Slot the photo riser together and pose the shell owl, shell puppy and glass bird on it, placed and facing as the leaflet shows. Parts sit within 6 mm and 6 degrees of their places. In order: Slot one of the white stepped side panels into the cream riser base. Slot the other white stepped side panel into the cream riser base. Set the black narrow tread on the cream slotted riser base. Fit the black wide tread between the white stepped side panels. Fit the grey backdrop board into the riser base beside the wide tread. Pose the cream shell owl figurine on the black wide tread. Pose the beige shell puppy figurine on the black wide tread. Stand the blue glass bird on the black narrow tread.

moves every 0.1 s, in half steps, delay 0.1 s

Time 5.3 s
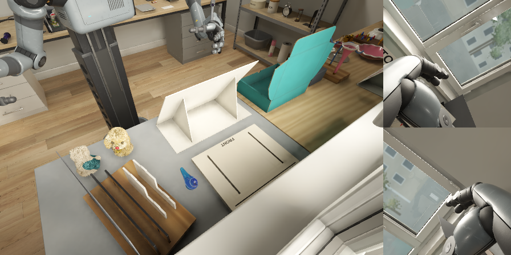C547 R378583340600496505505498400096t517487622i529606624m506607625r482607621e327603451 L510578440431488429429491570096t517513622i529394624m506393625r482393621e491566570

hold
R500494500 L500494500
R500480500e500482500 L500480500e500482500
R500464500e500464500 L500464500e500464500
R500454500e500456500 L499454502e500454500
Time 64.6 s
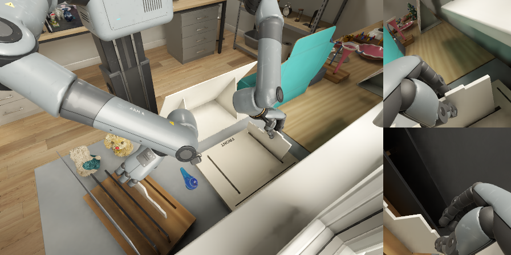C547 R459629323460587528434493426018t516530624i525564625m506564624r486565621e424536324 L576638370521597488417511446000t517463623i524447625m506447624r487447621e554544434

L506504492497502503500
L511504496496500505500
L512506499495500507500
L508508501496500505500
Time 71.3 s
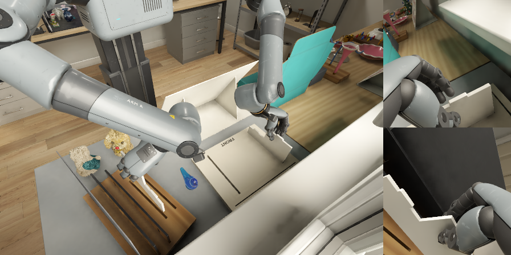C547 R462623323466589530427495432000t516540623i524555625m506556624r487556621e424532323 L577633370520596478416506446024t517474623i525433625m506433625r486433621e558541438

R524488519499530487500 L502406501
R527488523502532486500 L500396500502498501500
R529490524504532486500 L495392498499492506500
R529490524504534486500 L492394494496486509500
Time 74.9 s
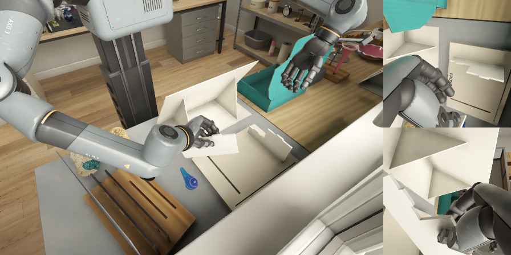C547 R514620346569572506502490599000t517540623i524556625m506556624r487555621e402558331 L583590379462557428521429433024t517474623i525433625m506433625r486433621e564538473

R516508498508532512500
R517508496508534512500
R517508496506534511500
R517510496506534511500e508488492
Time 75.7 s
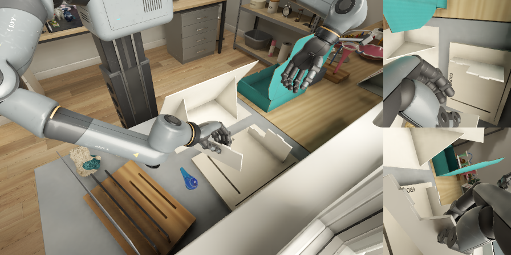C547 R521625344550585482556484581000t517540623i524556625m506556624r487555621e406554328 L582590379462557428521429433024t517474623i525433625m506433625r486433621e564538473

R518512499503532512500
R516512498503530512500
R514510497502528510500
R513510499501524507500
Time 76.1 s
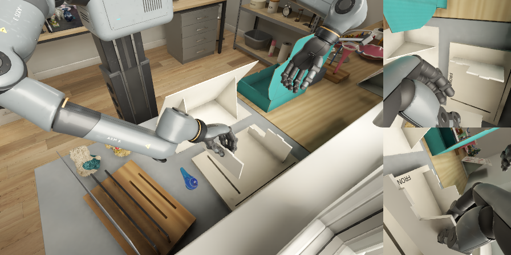C547 R525628343539589475573487567000t517540623i524556625m506555624r487555621e412548326 L583590379462557428521429433024t517474623i525433625m506433625r486433621e564538473

R512512499501520507500
R508514497499516506500
R503520497500510504500
R500524500
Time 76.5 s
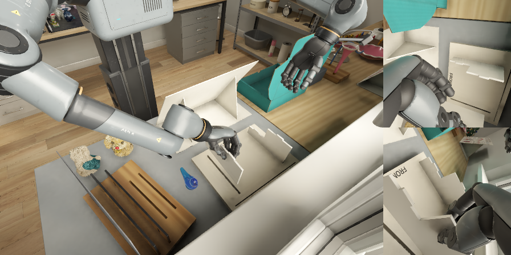C547 R527632342531591470582490556000t517540623i524556625m506555624r487555621e424539325 L583590379462557428521429433024t517474623i525433625m506433625r486433621e564538473

R498516499
hold
hold
hold
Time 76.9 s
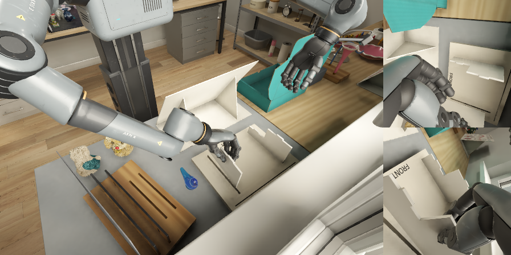C547 R527634342530591471582491556000t517540623i524556625m506555624r487555621e424541325 L582590379462557428521429433024t517474623i525433625m506433625r486433621e564538473

R501506498499494502500
R501514492499488502500
R500516489
R501512492
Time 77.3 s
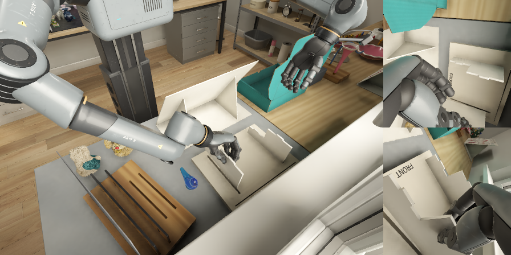C547 R527636341531591472579492560000t517540623i524556625m506555624r487555621e422547326 L583590379462557428521429433024t517474623i525433625m506433625r486433621e564538473

R503508493
R503504493
R505502493499500502500
R506502492498500504500
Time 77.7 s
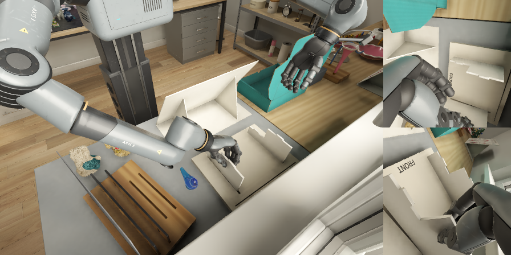C547 R527638339531591472579492560000t517540623i524556625m506555624r487555621e422549327 L583590379462557428521429433024t517474623i525433625m506433625r486433621e564538473

R510506493498500505500
R512508499495500507500
R509508500
R504510502497500501500
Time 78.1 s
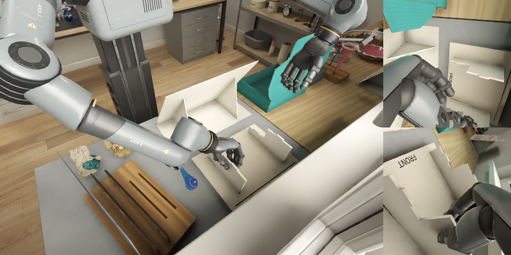C547 R530640338527591469580497560000t517540623i524556625m506555624r487555621e428546327 L583590379462557428521429433024t517474623i525433625m506433625r486433621e564538473

R497510503495500498500
R493506506493500495500
R493506506493500495500t506539477i498473485m500489494r500495498
R496506505495500496500
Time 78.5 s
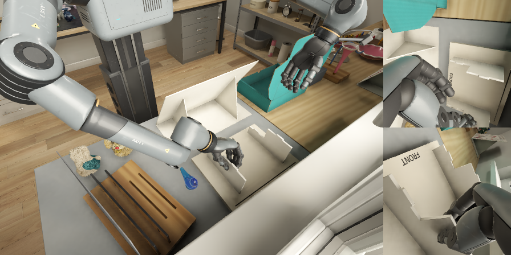C547 R529641339529589465580497560000t516540623i524556625m506555624r487555621e428547327 L582590379462557428521429433024t517474623i525433625m506433625r486433621e564538473

L500500500
R499500502
hold
hold
R500502500t505531485i498480490m500492496r500496498
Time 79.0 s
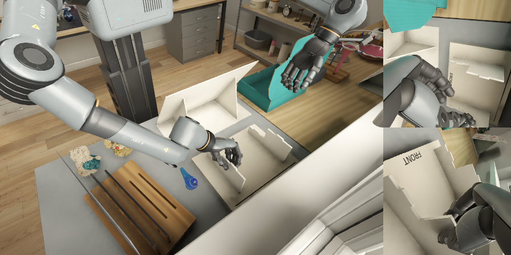C547 R529642339530588465580497560000t516540623i524555625m506555624r487555621e427547327 L582590379462557428521429433024t517474623i525433625m506433625r486433621e564538473

Rt501511497i499493498m500497499r500499500
Rt500499500i500501500m500501500r500501500
Rt500499500i500501500m500501500r500501500
Rt500499500i500502500m500502500r500502500
Rt500499500i500502500m500502500r500503500
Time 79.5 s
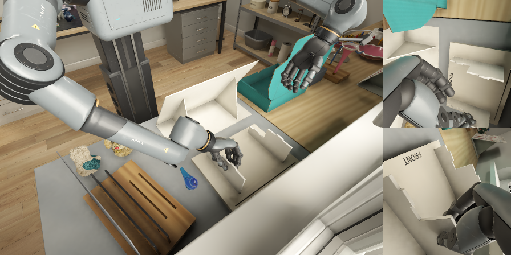C547 R529642339530589465580497560004t516537624i524557625m506557624r487556621e427547328 L582590379462557428521429433024t517474623i525433625m506433625r486433621e564538473

Rt500494500i501505500m500506500r499506500
Rt501488499i501510499m500511500r499510500
R500498500498500499500t501490499i501508499m500508500
Rt501495499
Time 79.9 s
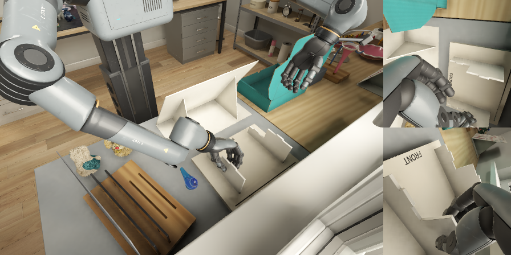C547 R529642339530588465580497560019t516529624i525565625m506565624r486564621e427547328 L582590379462557428521429433024t517474623i525433625m506433625r486433621e564538473

Rt500499500i500501500
hold
hold
hold
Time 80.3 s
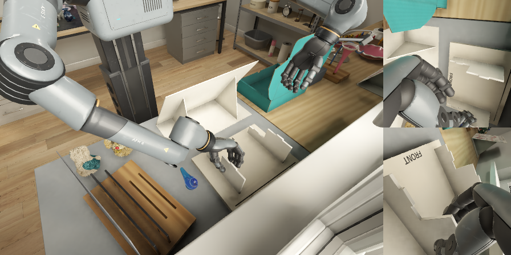C547 R529642339530588464580497561024t517526623i525567624m506567624r486567621e427547328 L582590379462557428521429433024t517474623i525433625m506433625r486433621e564538473

hold
R500478500t500501500i500499500r500497500
R498456499t501511498i500495499m500497499
R497438497500504500500t500502500i500499500m500498500r500499500
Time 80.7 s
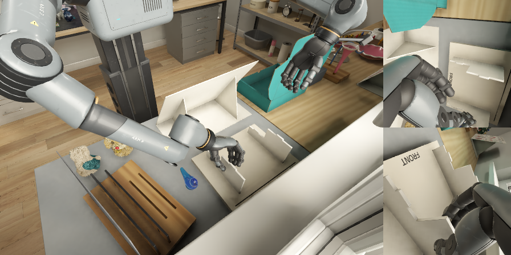C547 R529638339531588464579497561023t517527623i525567624m506567624r486566621e428545327 L582590379462557428521429433024t517474623i525433625m506433625r486433621e564538473

R493428490503508499500t501508498i500496499m500498499r500499500
R486432477504520495500t502519493i499489497m500494498
R478446466505530493500t500501500i500500501m500500501e497424492
R476458461506534492500t500508498i500496499m500497500
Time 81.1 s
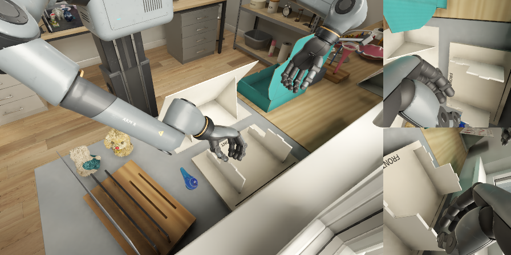C547 R527624336529588463585494551002t518542620i525558622m506562623r486564621e428529324 L583590379462557427521429433024t517474623i525433625m506433625r486433621e564538473

R476466459506536492500t498487504i501506502m500502501
R475472458505536493500t499490503
R475474458505536493500m500502501
R476478461505536493500
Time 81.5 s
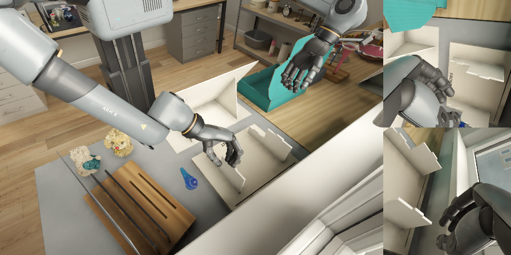C547 R521617327524588459595486526015t517532623i525563624m506564624r486564621e425517323 L582590379462557428521429433024t517474623i525433625m506433625r486433621e564538473

R476480461505534493500e471492496
R477480462505534493500e463506495
R476484461504536495500e471504496
R475486463504536495500e473508497
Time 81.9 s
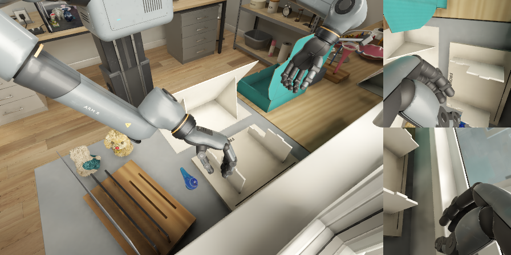C547 R515613318517589458598481499018t517530624i525564625m506564625r486564621e419515322 L582591379462557428521429433024t517474623i525433625m506433625r486433621e564538473

R476486465502536495500e473512497
R474490469502536495500e483504499
R475492472502536496500
R476494474502536496500
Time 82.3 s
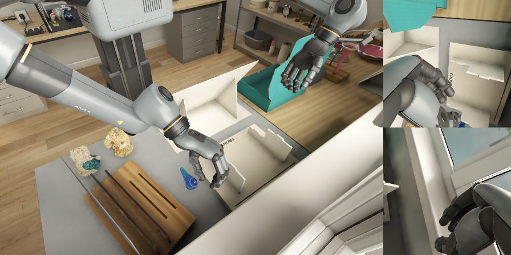C547 R509610311509590457593478472018t517530624i525564625m506564625r486564621e414516322 L582591379462557428521429433024t517474623i525433625m506433625r486433621e564538473

R475494476502536496500
R474498480502536496500
R475500482500538496500e507506499
R474502484499538497500e513504499
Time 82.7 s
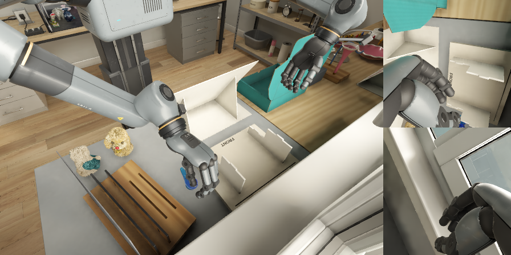C547 R503609306499591457581476447018t517530624i525564625m506564625r486564621e413517322 L582590379462557428521429433024t517474623i525433625m506433625r486433621e564538473

R475502487499536497500e515504500
R474506489499536497500
R474506491499536497500
R473508492497536497500
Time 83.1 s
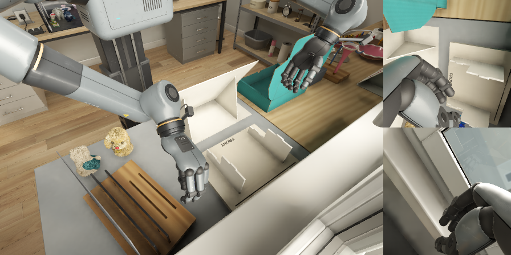C547 R497610303490591459563474427018t517530624i525564625m506564625r486564621e415518322 L583590379462557427521429433024t517474623i525433625m506433625r486433621e564537473

R473510492497536497500
R474512495497536497500e518516499
R473512497497536497500
R472512499497536497500
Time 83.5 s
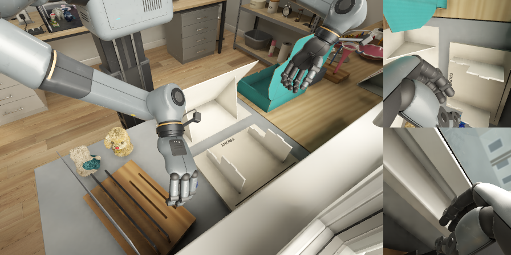C547 R491613302482590461540471413018t517530624i525564625m506564625r486564621e418522322 L582591379462557428521429433024t517474623i525433625m506433625r486433621e564538473

R473514501495536496500
R472516503495536496500
R472518503496536494500e520522504
R471520502496536494500e520514504
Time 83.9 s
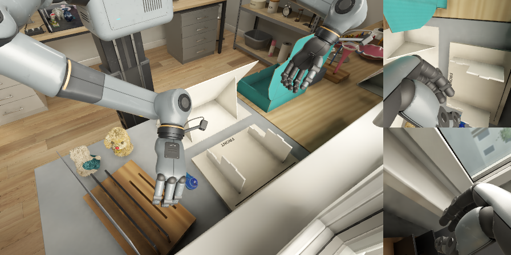C547 R484616302475590465513468406018t517530624i525564625m506564625r486564621e421528322 L582590379462557428521429433024t517474623i525433625m506433625r486433621e564538473

R472518503495536496500e515518505
R472518505495536496500e511524505
R472518503496536494500e505526504
R471518502496536494500e505524504
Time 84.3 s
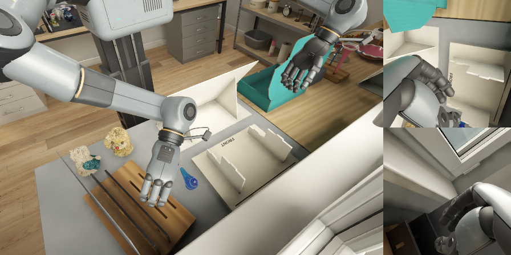C547 R478620303470590470486464408018t517530624i525564625m506564625r486564621e424532323 L583590379462557428521429433024t517474623i525433625m506433625r486433621e564538473

R471518502496536494500
R472518503496534494500
R472520505496534494500
R474518504496532494500
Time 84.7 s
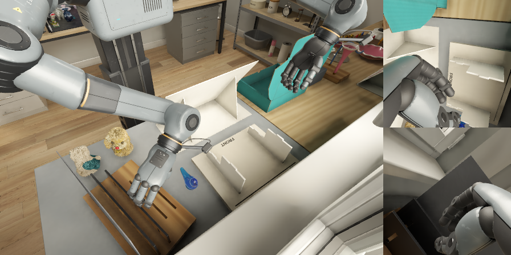C547 R471625304467591477457463418018t517530624i525564625m506564625r486564621e424539325 L582590379462557428521429433024t517474623i525433625m506433625r486433621e564538473

R477516503496528494500
R480514502495522496500
R484512502497518497500
R488516501499514497500
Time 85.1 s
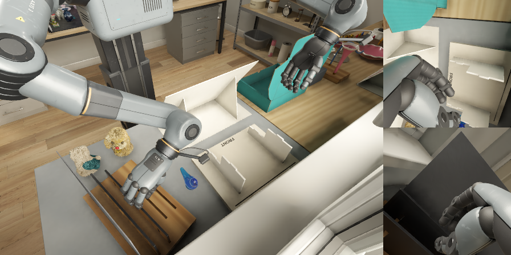C547 R466628305466592480442463428018t517530624i525564625m506564625r486564621e423543325 L582590379462557428521429433024t517474623i525433625m506433625r486433621e564538473

R493518501499510497500
R496512500
R498504499
hold
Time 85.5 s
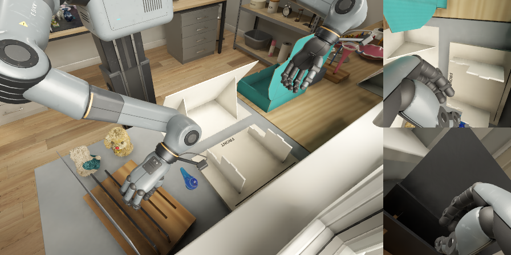C547 R465631305466592481438463431018t517530624i525564625m506564625r486564621e423545326 L583590379462557428521429433024t517474623i525433625m506433625r486433621e564538473

hold
R502514496
R503532493e516514507
R501542492497500501500e521520511
R502544495
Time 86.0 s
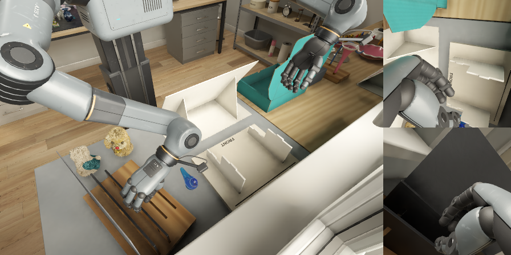C547 R465635304466592481438463431018t517530624i525564625m506564625r486564621e426548327 L582590379462557428521429433024t517474623i525433625m506433625r486433621e564538473

R501542498
R500536500
R500528500
R499522502
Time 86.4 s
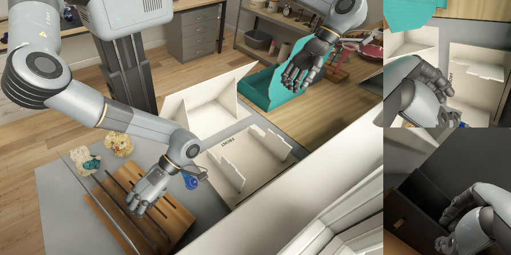C547 R466643303466592480438462431018t517530624i525564625m506564625r486564621e428552330 L583590379462557428521429433024t517474623i525433625m506433625r486433621e564538473

R500512500
R500504500
hold
hold
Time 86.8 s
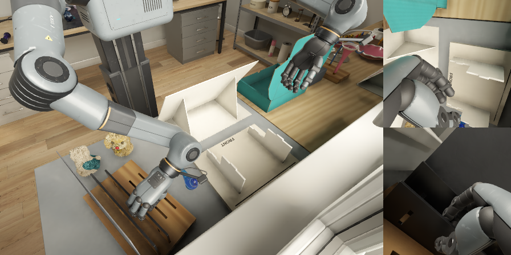C547 R466646304466592480438462431018t517530624i525564625m506564625r486564621e429554331 L582590379462557428521429433024t517474623i525433625m506433625r486433621e564538473

Rt500506500i500495500m500495500r500496500
hold
Rt500506500i500495500m500495500r500495500
Rt500505500i499495500m500494500r500495500
Rt500505500i500495500m500495500r500501500
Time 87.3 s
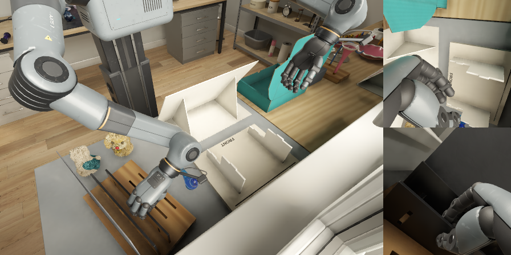C547 R465646303466592480438462431007t517536624i525559625m506559625r486560621e429554331 L582590379462557428521429433024t517474623i525433625m506433625r486433621e564538473

Rt500501500i499494500m500499500r500501500
Rt501509497i500495498m500497498r500498499
Rt503524490i499487494m500492496r500496499
Rt506537480i498479489m500487494r500494498
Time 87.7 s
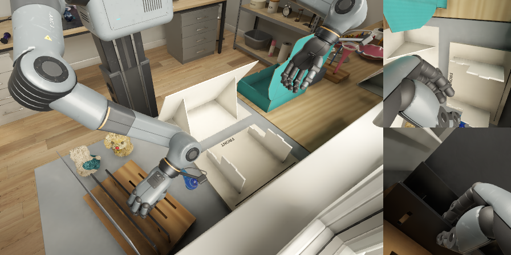C547 R465646303466592480438462431003t517538624i524556625m506558625r486560621e429554331 L582590379462557428521429433024t517474623i525433625m506433625r486433621e564538473

Rt507540477i498476488m500486493r500494498
R499492502t507539477i498476488m500486493
R500480500
R500466500
R500456500r501493497
